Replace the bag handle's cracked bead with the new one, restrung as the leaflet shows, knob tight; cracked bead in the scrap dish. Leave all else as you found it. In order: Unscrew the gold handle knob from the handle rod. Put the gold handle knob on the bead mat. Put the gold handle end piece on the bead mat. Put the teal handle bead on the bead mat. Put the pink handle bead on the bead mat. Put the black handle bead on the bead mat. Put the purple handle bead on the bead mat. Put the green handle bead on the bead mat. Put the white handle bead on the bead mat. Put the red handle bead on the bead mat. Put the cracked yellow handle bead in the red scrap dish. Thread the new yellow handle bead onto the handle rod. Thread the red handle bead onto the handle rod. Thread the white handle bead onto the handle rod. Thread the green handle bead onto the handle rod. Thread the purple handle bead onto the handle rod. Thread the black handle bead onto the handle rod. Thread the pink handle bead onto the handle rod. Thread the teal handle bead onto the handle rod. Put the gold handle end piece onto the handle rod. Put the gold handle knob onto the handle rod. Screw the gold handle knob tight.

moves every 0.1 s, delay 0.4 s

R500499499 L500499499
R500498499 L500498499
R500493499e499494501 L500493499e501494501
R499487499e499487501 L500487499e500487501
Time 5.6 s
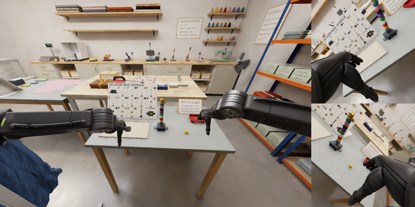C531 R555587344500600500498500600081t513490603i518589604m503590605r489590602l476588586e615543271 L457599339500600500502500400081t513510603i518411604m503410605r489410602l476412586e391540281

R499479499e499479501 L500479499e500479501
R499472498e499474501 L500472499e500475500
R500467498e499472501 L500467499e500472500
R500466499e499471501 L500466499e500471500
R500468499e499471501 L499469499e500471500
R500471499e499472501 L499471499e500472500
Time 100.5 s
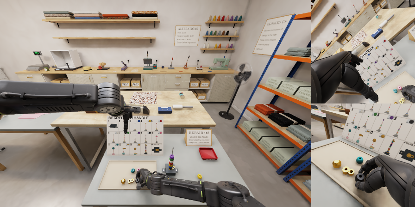C531 R472680325451587490480500598020t513523604i520556605m505555605r491536547l482535543e565616283 L467579338500600500502500400081t513510603i518411604m503410605r489410602l476412586e400524281

hold
R501500499t501507498i499496499m500497499
R500501499t499500500i500499500m500500501r500499500
Rt499499500i500501500m500501500
Rt500499500i500502500m500502500
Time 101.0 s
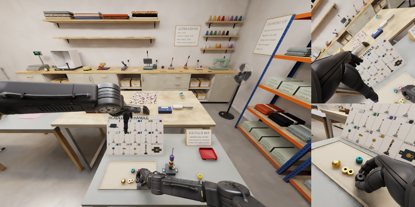C531 R472680325451587490480500598020t513523604i520556605m505555605r492536547l482535543e565616283 L467579338500600500502500400081t513510603i518411604m503410605r489410602l476412586e400524281

Rt500499500i500503500m500503500
R501498499t500498500i500503500m500503500
R501487499t500493500i500506500m500509500r500500502l500500502
R503474499m500509500r500499503l500499502
R511459499500502500500m500505500r500498504l500498505
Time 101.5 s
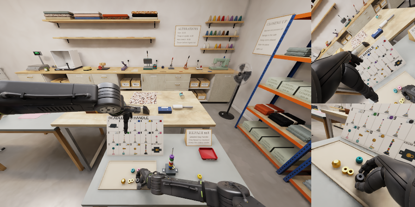C531 R472680325451587490480500598023t513521604i520557605m505556605r492535547l482535543e565616283 L467579338500600500502500400081t513510603i518411604m503410605r489410602l476412586e400524281

R521450499500503500500m500501500r500499505l500500503e531479510
R535449498500505500500m500499500l500500502e541476506
R545451498500506500500r500501503l500500501
R551454497499506501500r500500502l500500501
R553454498500507501500l500500501
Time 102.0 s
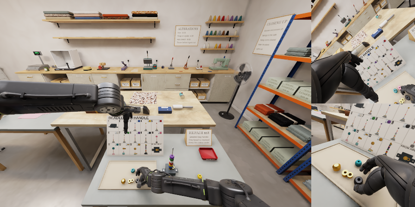C531 R473673325451587491481500598038t513514604i520564605m505566605r492534550l482533545e568614284 L467579338500600500502500400081t513510603i518411604m503410605r489410602l476412586e400524281

R554456498500507500500l500500501e549470489
R555457498500507500500l501499502e548467487
R558463499499506500500
R562470499499505500500
R566480501
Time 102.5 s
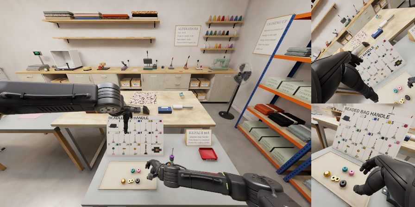C531 R492652325450586495490500600038t513514604i520564605m505565605r492534555l481533548e590603282 L467579338500600500502500400081t513510603i518411604m503410605r489410602l476412586e400524281

R566489505
R558497518
R545502532
R523507541e498490510
R502510541e486499522
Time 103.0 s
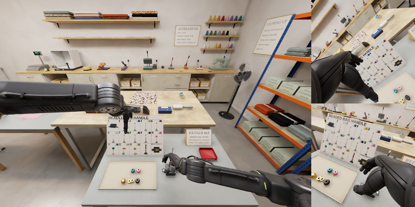C531 R513640325450587499497500600038t513514604i520564605m505565605r492534555l482532550e606592275 L467579338500600500502500400081t513510603i518411604m503410605r489410602l476412586e400524281

R485512529500499500500
R478512516
R481509505
hold
R495501498501500500500
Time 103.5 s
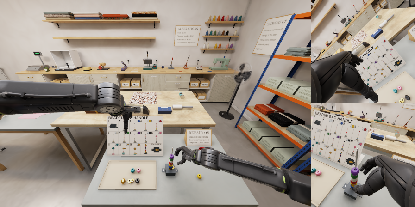C531 R529641337450586498497500600038t513514604i520564605m505565605r492534555l482532550e611584272 L467578339500600500502500400081t513510603i518411604m503410605r489410602l476412586e400524281

hold
hold
hold
Rt500506500i500494500m500494500
R499499500500501499500t500511500i500489500m500489500
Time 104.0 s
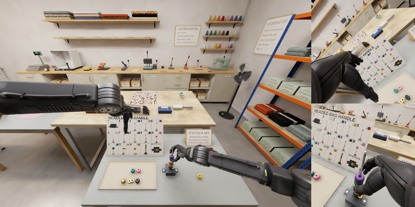C531 R523645341450586498496500600038t513514604i520564605m505565605r492534555l482532550e606588277 L467579338500600500502500400081t513510603i518411604m503410605r489410602l476412586e400524281

Rt500512500i500489500m500489500
R499500500500501500500t500504499i499498499m500498499
Rt501509497i499497498m500498498r500500498l500501498
R500498499t501515495i498494498m500495497l501500498
R500486498t501513496r500500497l501500498
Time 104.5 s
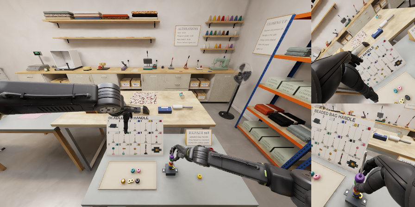C531 R523645341450587498497500600022t513521605i521556606m505556606r492534555l482532550e606588277 L467579338500600500502500400081t513510603i518411604m503410605r489410602l476412586e400524281

R500471498t501512497i499492498m500494498l500500498
R500453498i499491498r500500498l500500498
R499439499r500500498l500500498
R495433499i499492498r500500498l500500498e505470508
R488435498e500472512
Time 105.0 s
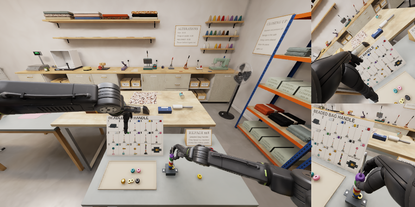C531 R523641341450586499497500600020t513524604i520557605m505556605r492534552l483533547e607587277 L467579338500600500502500400081t513510603i518411604m503410605r489410602l476412586e400524281

R469453497500498500500i499493498r500500498l500501498e486484523
R450475497500497500500
R438498497500496500500
R435515498500496500500r500501499l500501499
R444534497500495500500
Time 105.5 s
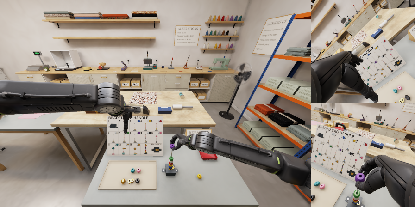C531 R521619341450587499498500600020t513523604i520556605m505555604r492534550l482533545e609578279 L467578338500600500502500400081t513510603i518411604m503410605r489410602l476412586e400524281

R455549497500495500500e462530515
R467560497500495500500e469532506
R473566497501495500500r499501499e472533501
R477569497501495500500e473535498
R478570497501495500500e472535496
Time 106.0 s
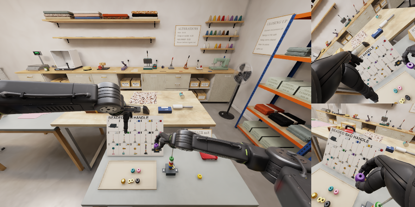C531 R498622341450587495492501600020t513523604i520556605m505555604r492534548l482535543e595582291 L467578338500600500502500400081t513510603i518411604m503410605r489410602l476412586e400524281

R479570498501495500500e470534494
R480569498501495500500e467533493
R484568498e468531491
R488565497500498500500
R494556497
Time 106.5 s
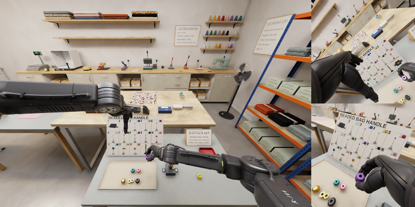C531 R487648340451587492485500599020t513523604i520556605m505555604r491535547l482535543e582595293 L467578338500600500502500400081t513510603i518411604m503410605r489410602l476412586e400524281

R498546497
R501530498501500500500
hold
hold
hold
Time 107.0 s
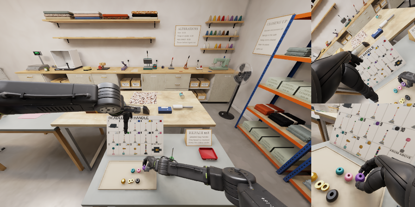C531 R481674340451587490480501598020t513523604i520556605m505555604r491535547l482535543e570607290 L467579338500600500502500400081t513510603i518411604m503410605r489410602l476412586e400524281

hold
hold
R500500499t501506498i499496499m500498499
R500501499t500499500i500499500m500499500
Ri500501500m500501500
Rt500499500i500502500m500502500
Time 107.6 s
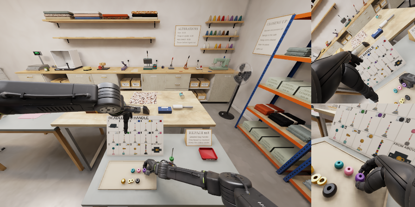C531 R481680340451587490480500598020t513523604i520556605m505555604r491535547l482535543e567611287 L467579338500600500502500400081t513510603i518411604m503410605r489410602l476412586e400524281

Rt500499500i500503500m500503500
R501497499t500498500i500503500m500503500
R501486499t500494500i500506500m500506500r500499503l500500502
R502472498m500506500l500499503
R511458494500502500500r501498504l500498505e526483506
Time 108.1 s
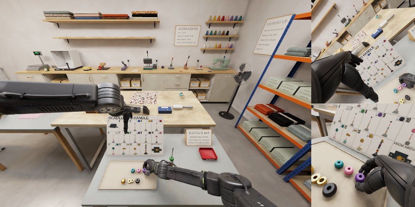C531 R481680340451587490480500598025t512521604i520558605m505557605r491535547l482535543e567611287 L467579338500600500502500400081t513510603i518411604m503410605r489410602l476412586e400524281

R521449487500504500500m500502501r500500505e538480502
R534448480500506500500r500500504l500500502
R542450475500507500500l501500501
R547453472500508500500t500499501r500500502l501500501
R550455472499508501500r500500501
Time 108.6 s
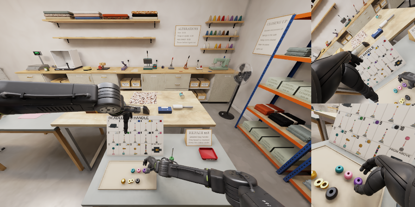C531 R483671339451587491482500598036t512515604i520564605m505564605r492533551l482533547e571609288 L467579338500600500502500400081t513510603i518411604m503410605r489410602l476412586e400524281

R554460475499508501500l500500501e552474475
R558466479499507500500l500500501e552470472
R564476486e550467469
R566486495e546466467
R561495512e534469476
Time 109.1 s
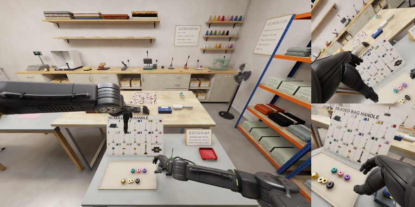C531 R502650329450587497493500600038t512514605i520564605m505565606r492534555l482533549e596599280 L467578338500600500502500400081t513510603i518411604m503410605r489410602l476412586e400524281

R550501528e519475490
R528506540e501488507
R505509542e487499520
R487512531500499500500
R478513517
